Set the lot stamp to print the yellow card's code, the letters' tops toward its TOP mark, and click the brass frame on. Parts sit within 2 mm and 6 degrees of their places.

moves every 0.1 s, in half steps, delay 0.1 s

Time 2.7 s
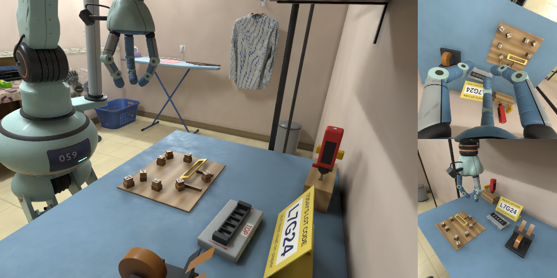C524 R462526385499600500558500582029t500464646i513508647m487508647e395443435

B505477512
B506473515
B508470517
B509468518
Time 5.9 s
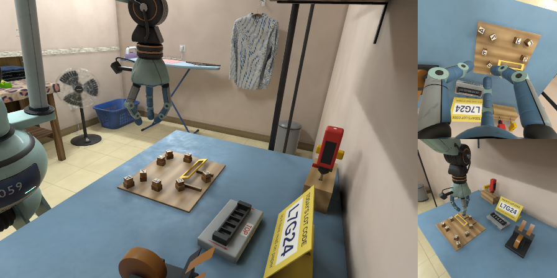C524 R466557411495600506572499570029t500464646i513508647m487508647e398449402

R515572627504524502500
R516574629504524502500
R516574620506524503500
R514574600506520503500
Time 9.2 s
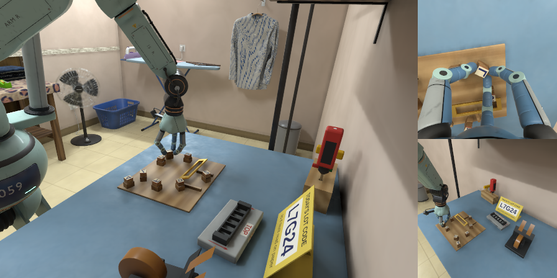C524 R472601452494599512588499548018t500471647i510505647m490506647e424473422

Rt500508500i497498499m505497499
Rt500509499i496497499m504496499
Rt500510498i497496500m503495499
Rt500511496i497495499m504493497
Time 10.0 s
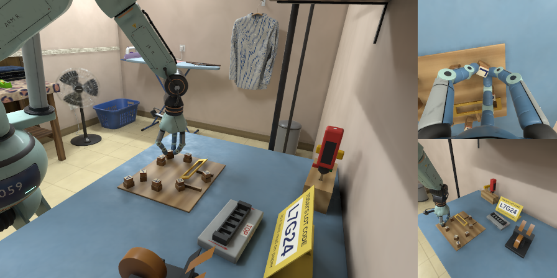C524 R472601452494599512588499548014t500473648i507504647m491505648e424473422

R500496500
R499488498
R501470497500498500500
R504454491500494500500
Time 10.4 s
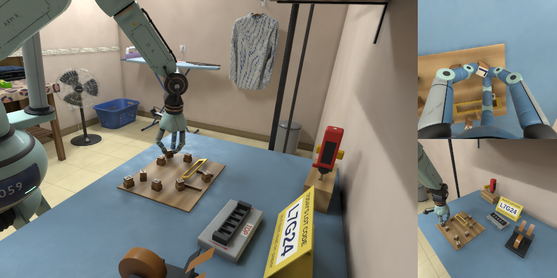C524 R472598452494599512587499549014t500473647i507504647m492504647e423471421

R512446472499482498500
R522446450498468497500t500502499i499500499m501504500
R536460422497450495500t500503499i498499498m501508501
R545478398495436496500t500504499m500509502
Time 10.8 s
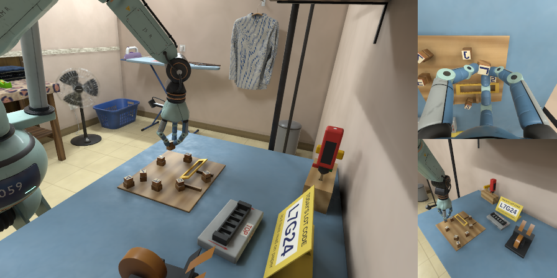C524 R477587441494599510573498568014t500474647i509506648m493503646e419466415

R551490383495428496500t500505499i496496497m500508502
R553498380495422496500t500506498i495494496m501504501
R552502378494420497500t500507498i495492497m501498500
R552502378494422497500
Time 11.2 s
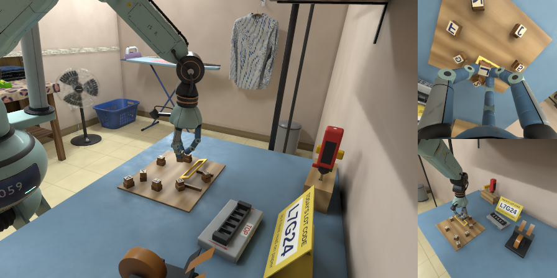C524 R487586415493600504525498597015t500475647i507506647m493510648e424470405

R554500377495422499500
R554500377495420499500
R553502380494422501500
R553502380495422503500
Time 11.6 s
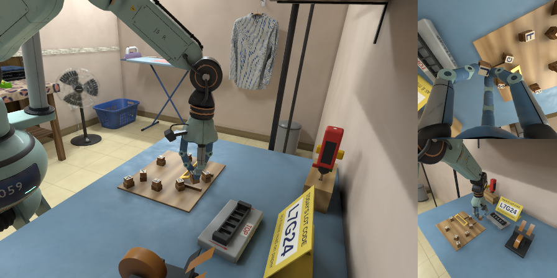C524 R498586388492600497466501594014t500475647i507506647m492508648e429478395

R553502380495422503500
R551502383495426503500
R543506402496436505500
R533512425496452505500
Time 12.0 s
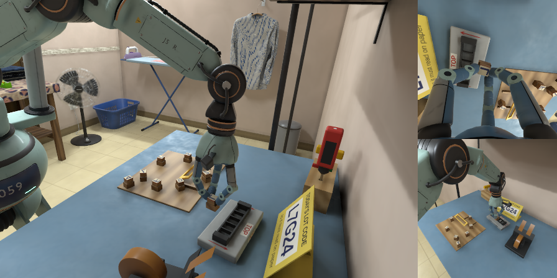C524 R508586363492599491423500563014t500475647i507506647m492508648e435490385

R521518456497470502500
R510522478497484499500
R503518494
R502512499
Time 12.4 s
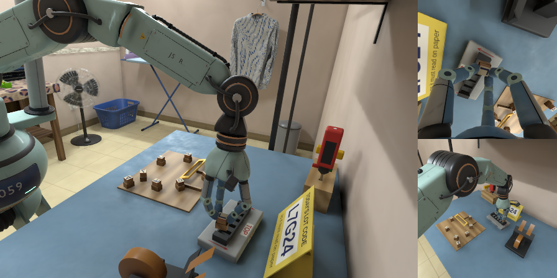C524 R511590357493599488414499551014t500475647i507506647m492508648e437496383

hold
hold
hold
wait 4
R501500502500502500500
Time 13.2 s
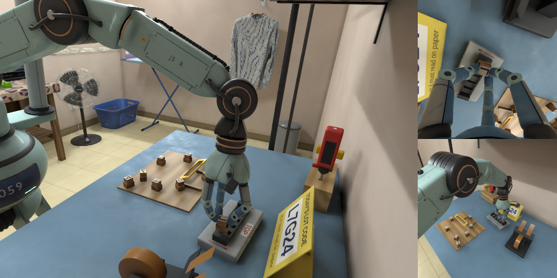C524 R511591357493599488414500551014t500475647i507506647m492508648e437497383

R501500502498504501500
R505502504499510503500
R508502507499518503500
R508502507497520502500
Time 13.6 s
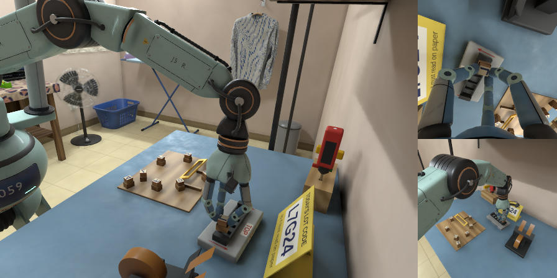C524 R512591358491599488419499558014t500475647i507506647m492508648e438500383

R508502507497518502500
R507500505498514501500
R504502502499508503500
hold
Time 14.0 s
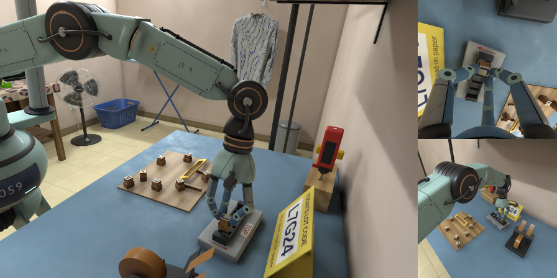C524 R513591359488598487425499566014t500475647i507506647m492508648e440504384

hold
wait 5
R500502500
R500506500
R500508500
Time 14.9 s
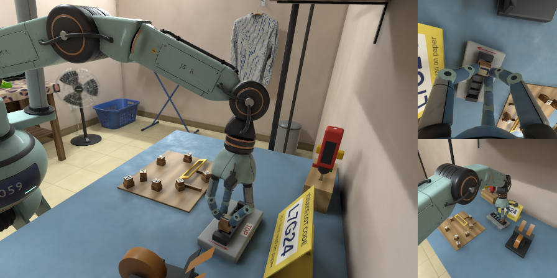C524 R513591359487598487425499566014t500475647i507506647m492508648e440505384

R500510500
R500510500
R500510500
R502510499
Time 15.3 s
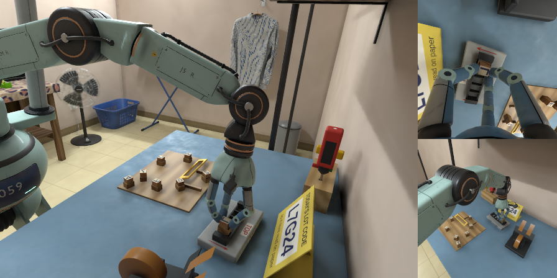C524 R513594359487598487425499566014t500475647i507506647m492508648e440506384

R500510500
R500508500
R500508500t500500499i500497499m501496498
R500510500i500495498
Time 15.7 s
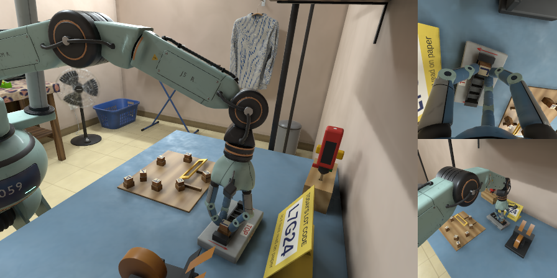C524 R513596359487598487425499566014t500475647i507506647m492508648e441507384

R500512500i500494498
Rt500503498i499492497m501496498
R502504499t500506498i499492498m502495498
Rt500508498i498492498
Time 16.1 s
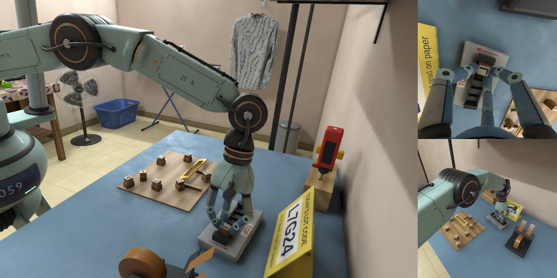C524 R513597359487598487425499566014t500473647i508504646m492504647e441508384

hold
hold
Rt500493499i504502500m496503500
Rt500495498m497504500
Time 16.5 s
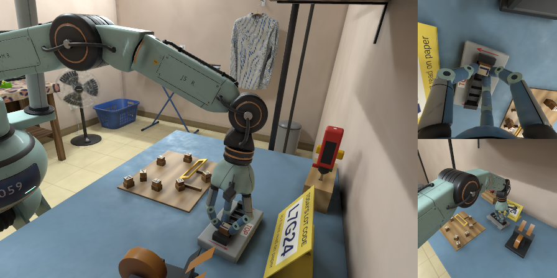C524 R513597359487598487425499566013t500474647i508505647m492502646e441508384

hold
Rt500492500i505501500m496503501
Rt500494501i505500499m497501500
Rt500496501i505500499m498500500
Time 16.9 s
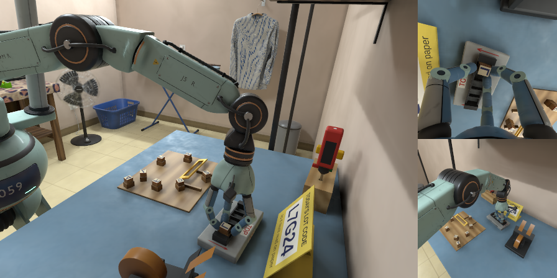C524 R514598358487598487425499566025t500466645i512507647m488506647e441508384

Rt500500501i501500500m500499500
Ri499501501
Rm500501500
hold
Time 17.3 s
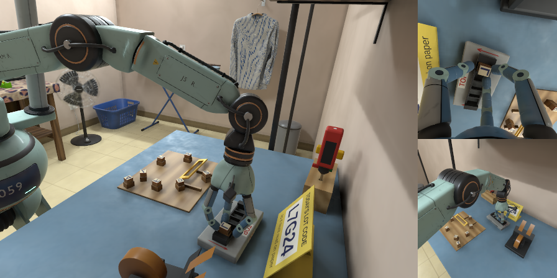C524 R514598358487598487425499566028t500465646i515507647m487505647e441508384

Ri499500500
Rm500501500
hold
R500494500m500501500
R498488501
R497474502500502500500
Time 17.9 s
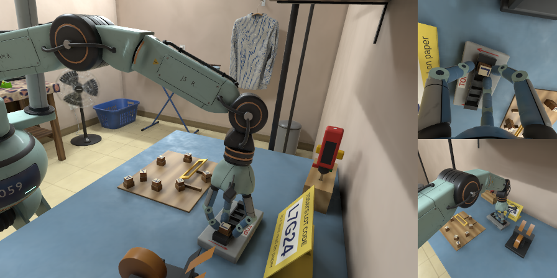C524 R514597358487598487425499566028t500465646i514508647m487507646e441507384

R492460507
R477456520501506497500
R459466537502512496500
R441478557501520495500
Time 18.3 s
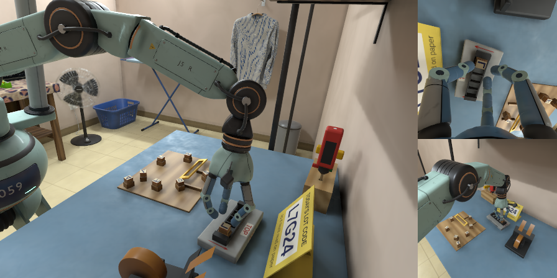C524 R510589362488599488427500569028t500465646i514508647m487507647e436494386

R425490573503524494500
R415496581503526494500
R410500584503528494500
R409500587505528493500
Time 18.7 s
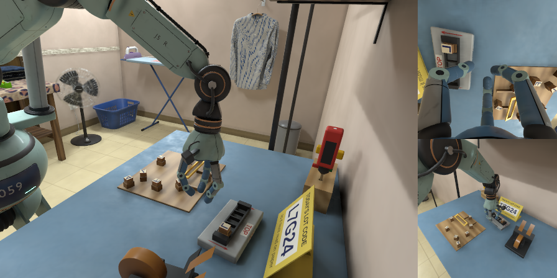C524 R494587378492599491441503581028t500465646i514508647m487508647e426474393

R409500587506528494500
R409500587507528496500
R410500584507528496500
R412500583505528497500
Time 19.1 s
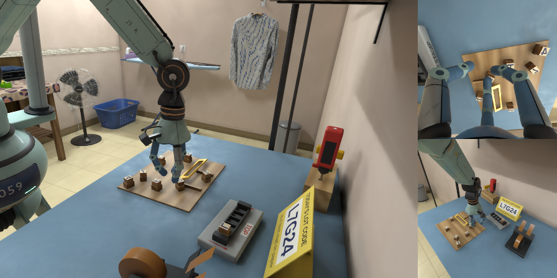C524 R474587398497600496460503592028t500465646i514508647m487508647e414461400

R413502582505526497500
R429508569505522497500
R447516552505518497500
R466524533504510500500t500499500
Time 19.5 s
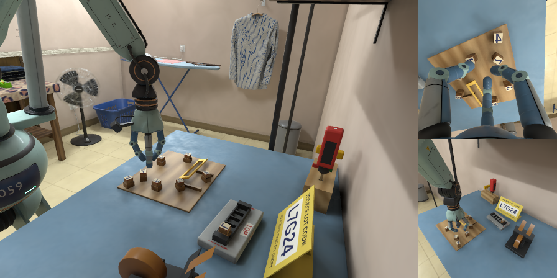C524 R458588414500600499478501597028t500465646i514508647m487508647e407455405

R484528516503504501500
R496522505
R500512500
R500506500
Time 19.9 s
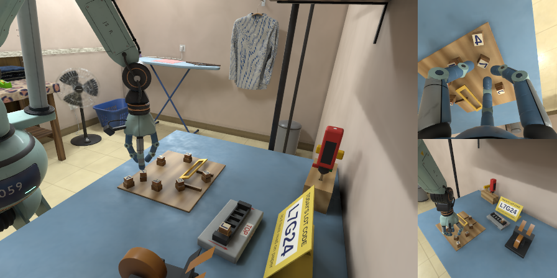C524 R454593417500600500481500598028t500464646i514508647m487508647e410457406

hold
hold
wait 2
R500506500
R500514500500498500500
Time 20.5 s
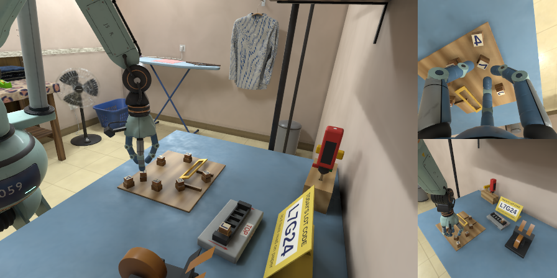C524 R454594417500600500481500598028t500464646i514508647m487508647e410457406

R500524500
R500532500
R500528500
R500518500
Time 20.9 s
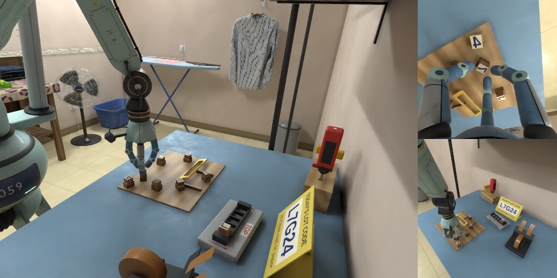C524 R454599417500600500480500598028t500464646i514508647m487508647e414460407

R500508500
hold
hold
Rt500507500i496498500m504498500
hold
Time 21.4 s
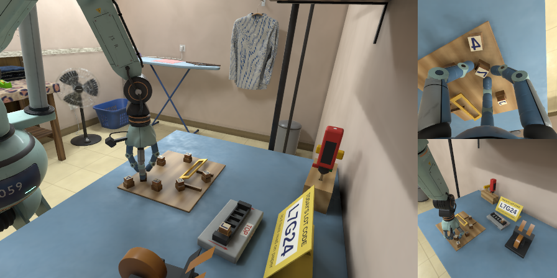C524 R454601417500600500480500598028t500464646i513508647m487508647e415461407

Rt500507500i496498500m504498500
Rt500506500i496498500m504498500
Rt500505500m503498500
Rt500507500i496497499
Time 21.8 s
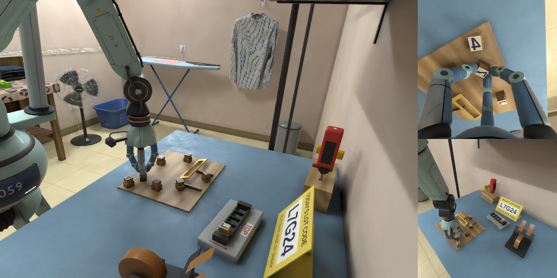C524 R454601417500600500480500598017t500472647i509506647m491506647e415461407

Rt500508499i495496498m503497499
Rt500509499i495495498m504495498
Rt500511497i495493497m505494497
Rt500512495i495492496m505492496
Rt500510496i496491496
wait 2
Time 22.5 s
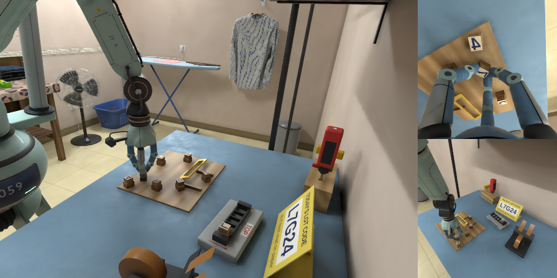C524 R454601417500600500480500598013t500474648i507505647m493505647e415461407

R500496500
R502488499
R502472499
R505456497499504498500
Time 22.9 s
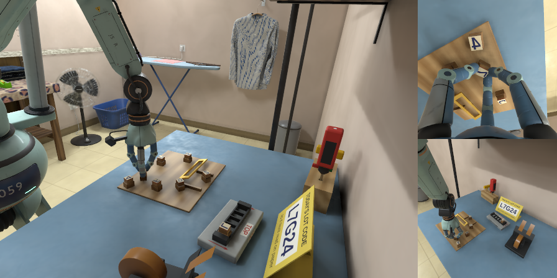C524 R454599417500600500480500598013t500474648i507505647m493505647e413459407

R517446486500518500500
R531446473500532500500
R549460458500548500500
R564478447500562500500
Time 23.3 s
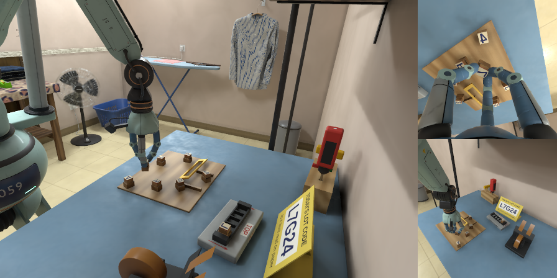C524 R459588413501600500497500600013t500474648i507505647m493505647e408455403

R574490439500570500500
R574496437500574500500
R576500436500574500500
R578500435500576500500
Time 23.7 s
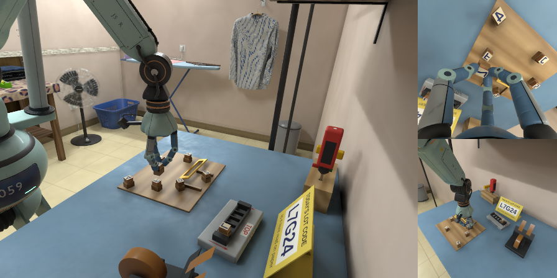C524 R475585400500600500549500587013t500474648i507505647m493505647e415462398

R576500436500576500500
R574500437499574498500
R574500437499574498500
R576500436501576497500
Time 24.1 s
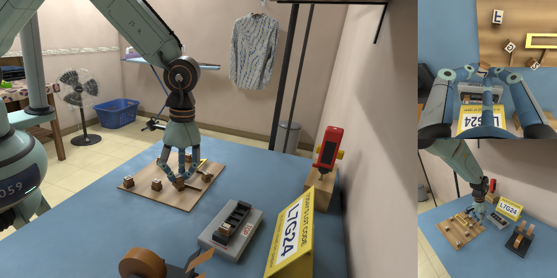C524 R491586385499600500588501547013t500474648i507505647m493505647e424472392

R576500436501574497500
R575500434499576498500
R573500438499574498500
R570502441499570498500
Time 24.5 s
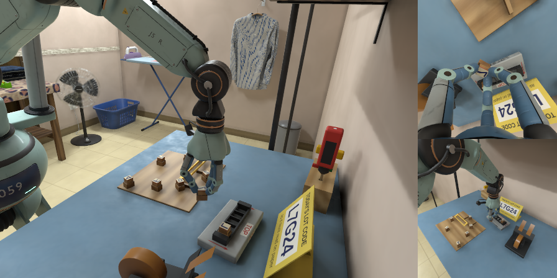C524 R507585371500600500600500491013t500474648i507505647m493505647e432486385

R561502449499558498500
R547504461499544498500
R528510477499528498500
R514514488501514497500
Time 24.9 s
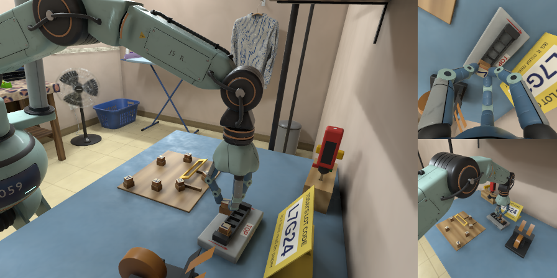C524 R519586361500600500588500453013t500474648i507505647m493505647e438501381

R506512494
R502508499
hold
hold
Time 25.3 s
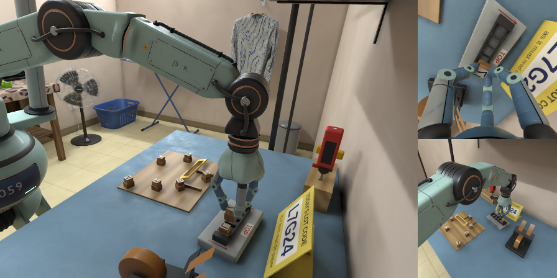C524 R520589360500600500587500450013t500474648i507505647m493505647e438503381

hold
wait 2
R500502500
R500506500501502502500
R500510500
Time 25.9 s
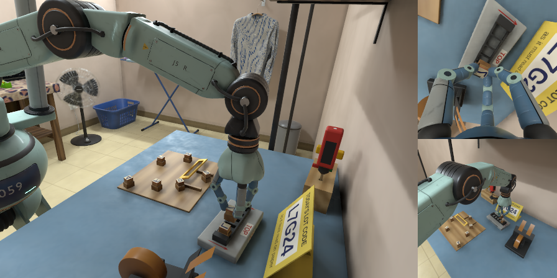C524 R520589360500600501586500450013t500474648i507505647m493505647e439503381

R500510500501500502500
R500510500
R500510500
R500510500
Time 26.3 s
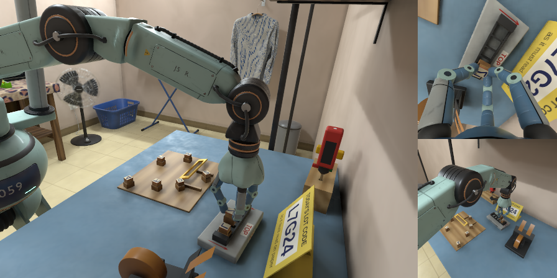C524 R520591360499600501586501450013t500474648i507505647m493505647e439505380

R500510500
R500510500
R500510500
R500510500
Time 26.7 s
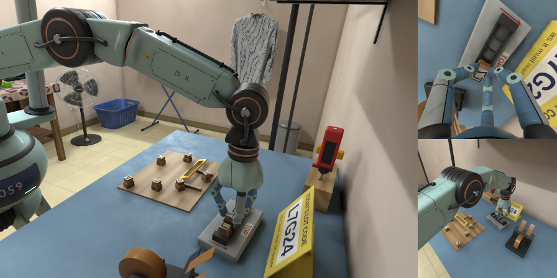C524 R520594360499600501586501450013t500474648i507505647m493505647e439506380

R500510500
R500510500
R500510500
R500512500
